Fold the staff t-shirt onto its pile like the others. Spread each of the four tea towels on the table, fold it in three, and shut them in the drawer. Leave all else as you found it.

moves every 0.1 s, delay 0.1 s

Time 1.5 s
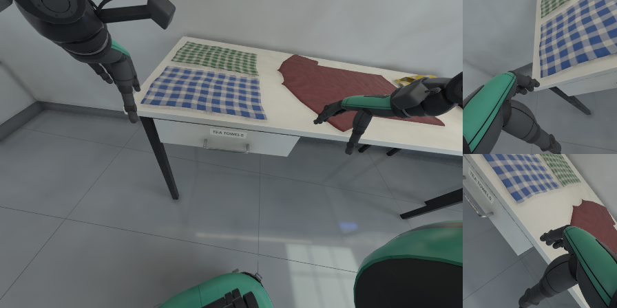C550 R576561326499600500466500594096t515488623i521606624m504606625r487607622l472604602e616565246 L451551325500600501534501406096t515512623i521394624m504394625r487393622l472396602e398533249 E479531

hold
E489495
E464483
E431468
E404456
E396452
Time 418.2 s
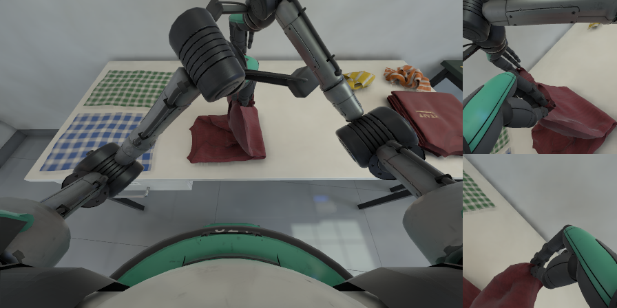C559 R503561379493597524471475592000t514536624i521548625m508549626r487547621l472549609e568560295 L508560324507597524473525407000t516456624i522443625m504447625r487450621l472448610e433576285 E500554

R534480501506500502500 L534479502506500498500e514464526
R535482501506500502500 L535481501506500498500e515464523
R536484501506500502500 L535483501506500498500e516464520
R535487501505500501500 L534487501505500498500e516465516
R534493502503500501500 L534493501e516467513
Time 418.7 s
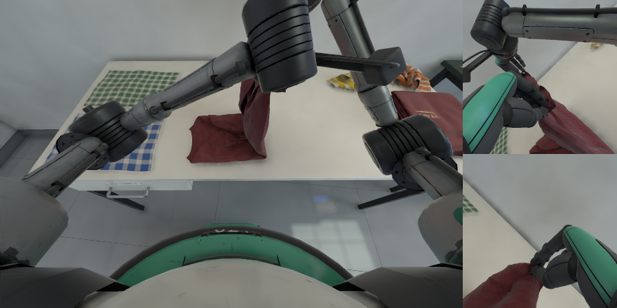C559 R522551381489593535472464589000t514536624i521548625m508549626r487547621l472549609e583561290 L527550325510593535474536410000t516456624i522443625m504447625r487450621l472448610e441555299 E500554

R533498502 L533498502e520475508
R533505502498500500500 L533504502499501500500e524487503
R533509503497500499500 L533509502498501500500e524489502
R533515503496500498500 L533514502497500500500e522484502
R532520503496500498500 L532519503496500501500e520479502
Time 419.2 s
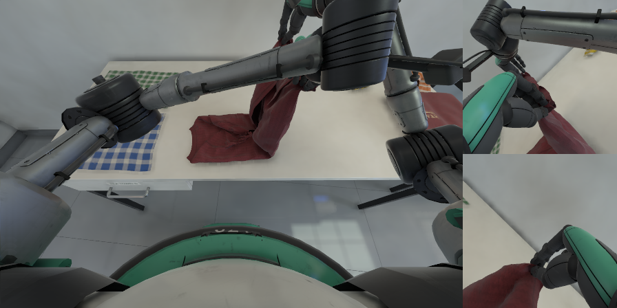C559 R539554382490594532471466590000t514536624i521548625m508549626r487547621l472549609e592561284 L545553326510594533473534410000t516456624i522443625m504447625r487450621l472448610e453545301 E500554

R529521503497500499500 L529521502e517478501
R524521502497500499500 L524521501497500500500e514480501
R517516501 L517516501498500500500e511486500
R511511501 L510511501e507491500
L505505500499501500500
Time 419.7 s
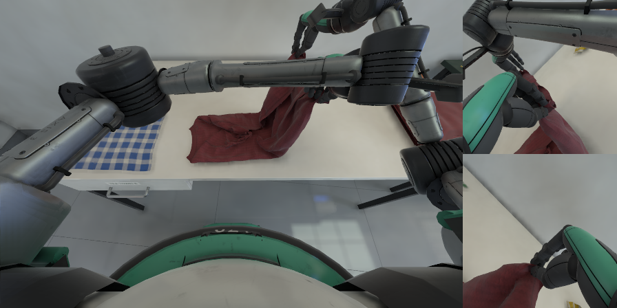C559 R550563383491595529471470591000t514536624i521548625m508549626r487547621l472549609e596562280 L556562327508595529473530408000t516456624i522443625m504447625r487450621l472448610e460536301 E500554

R501502499499500500500
hold
hold
hold
hold
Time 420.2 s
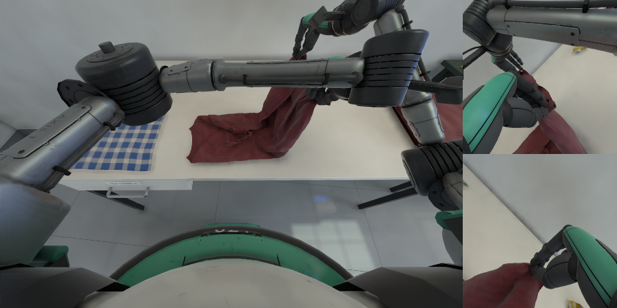C559 R551564383491596528471471591000t514536624i521548625m508549626r487547621l472549609e596562280 L556563327509596528473529408000t516456624i522443625m504447625r487450621l472448610e460536301 E500554

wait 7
R504501501 L503501500499501500500e501497500
R509504501498501499500 L508504500498504501500e503493500
R518509502496503499500 L516509501496507502500e507490499
R525513502494503498500 L523513502495509503500e513488497
R530516503493504498500 L527515503493511503500e515489496
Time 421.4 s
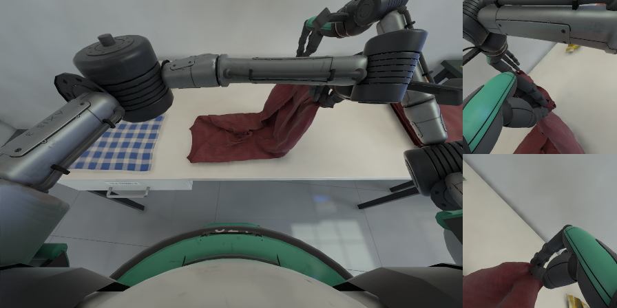C559 R556566383493597524473474593000t514536624i521548625m508549626r487547621l472549609e597562279 L560565328508597524466525409000t516456624i522443625m504447625r487450621l472448610e462533301 E500554

R532516503492504498500 L528516503493512503500e516496495
R531516503492504498500 L527516502493512503500e518504493
R528514503493504498500 L525515502493511502500e519507492
R521511502495503498500 L519511501495509501500e515504494
R514508500497502499500 L513508500497506501500
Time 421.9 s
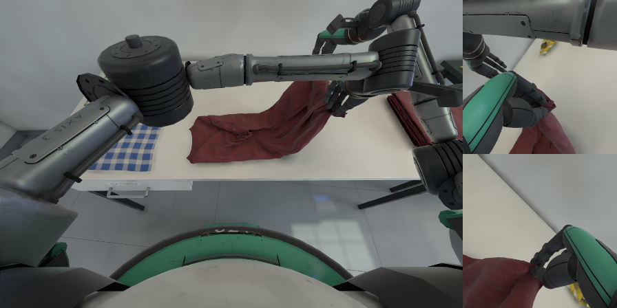C559 R572576384498599511479489597000t514536624i521548625m508549626r487547621l472549609e599560279 L574574329506599510447511416000t516456624i522443625m504447625r487450621l472448610e472533298 E500554

R507502500 L506503500
hold
hold
hold
R499500500
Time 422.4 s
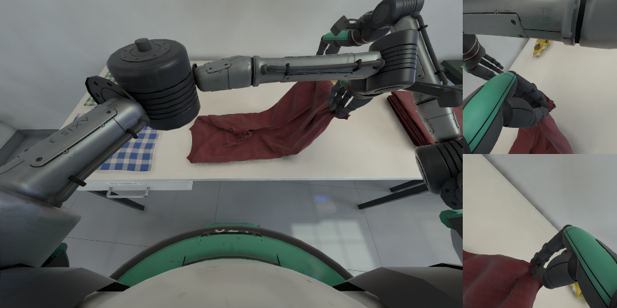C559 R574576384498599510479490597000t514536624i521548625m508549626r487547621l472549609e599559279 L576575329506599509445510417000t516456624i522443625m504447625r487450621l472448610e474533297 E500554

hold
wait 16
R496499500 L497500499
R491499499 L493500499500499500500
R482499499500499500500 L485500499500497500500
R475500498 L478500498499496500500
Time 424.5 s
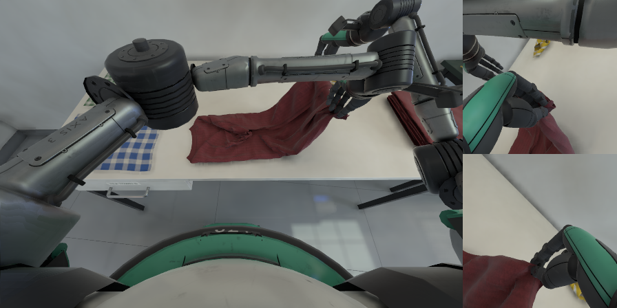C559 R571576384498599510479490597000t514536624i521548625m508549626r487547621l472549609e598560280 L574575329506599509446510417000t516456624i522443625m504447625r487450621l472448610e471533298 E500554

R468500498500498500500 L472500498499495500500
R464500498500498500500 L469499498500495500500
R462499498500498500500 L467499498500494500500
R462499498500498500500 L466500497500494501500e472498507
R463500497499498500500 L466500497499494501500e473497506
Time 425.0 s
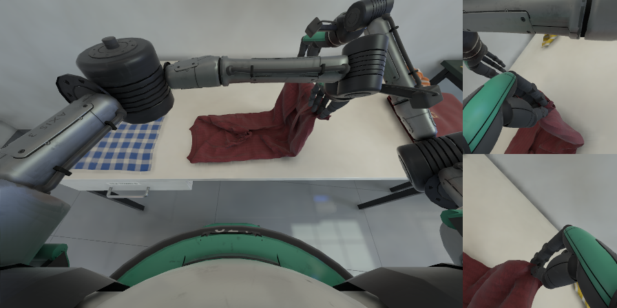C559 R555576383498599510476490597000t514536624i521548625m508549626r487547621l472549609e592562283 L559575328506599509454510412000t516456624i522443625m504447625r487450621l472448610e458534302 E500554

R464502497499498500500 L465501497499494501500
R464504498499498500500 L465504498498494501500
R464508499499498499500 L465509498498494501500
R464512498498497499500 L465512498498494501500
R465514498 L464514497498494501500e472504499
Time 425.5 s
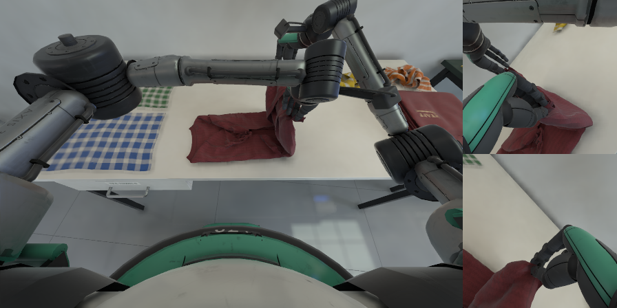C559 R536578382498600508473492596000t514536624i521548625m508549626r487547621l472549609e584563288 L541577326504600508464508407000t516455624i522443625m504447625r487450621l472448610e443536303 E500554

R465515498498498500500 L465516497497494502500
R466516498498498500500 L465516497497495502500
R466516498498499499500 L466516498498497501500
R466516498 L466516498498498501500
R467517498499500500500 L467518498
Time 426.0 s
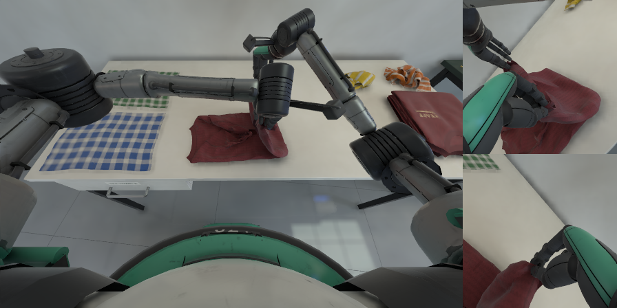C559 R520586381499600504470496595000t514536624i521548625m508549626r487547621l472549609e575565290 L525585325502600504471505404000t516455624i522443625m504447625r487450621l472448610e431538302 E500554

R468518498498500500500 L468518498498500501500e469505490
R468519498 L468519497498501501500e469503489
R468518498499500499500 L468519497498500501500e470503488
R468520498 L468520497498500501500e469506486
R468518499499500500500 L468519498e471504485
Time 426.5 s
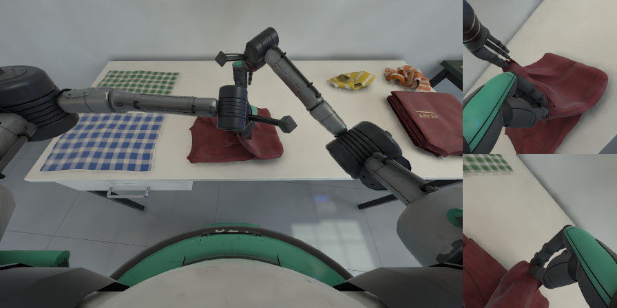C559 R502597379500600501470499595000t514536624i521548625m508549626r487547621l472549609e562567292 L507596324500600501472501404000t516455624i522443625m504447625r487450621l472448610e412542295 E500554

R468519498 L468519498499500500500
R468519498 L468519498
R468518498 L468519497
R468519498 L468520497
R469519498e477494502 L469520497
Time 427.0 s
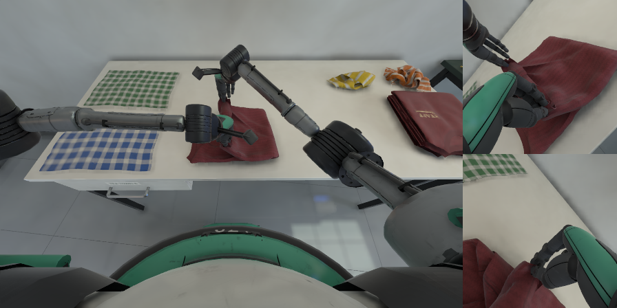C559 R485606378500600500470500595000t514536624i521548625m508549626r487547621l472549609e549567293 L491605323500600500471500404000t516455624i522443625m504447625r487450621l472448610e398544285 E500554

R470520498e479489504 L470520498
R473519499e481487505 L473519498
R477517498e481490504 L477517498
R484512499e486492502 L483512498
R490507500e491493501 L490507499
